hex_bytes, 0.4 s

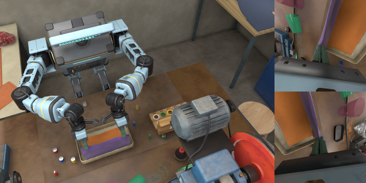R -270 1108 530, 15 91 -39, 33 -42 -85, 2. L -85 1111 600, 16 90 -40, -33 43 84, 2. Base. Camera 1239, -1 78 62, 100 1 0

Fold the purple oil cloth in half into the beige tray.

7FA738816800800800FFF7F58B87E8800800800FFF800800800
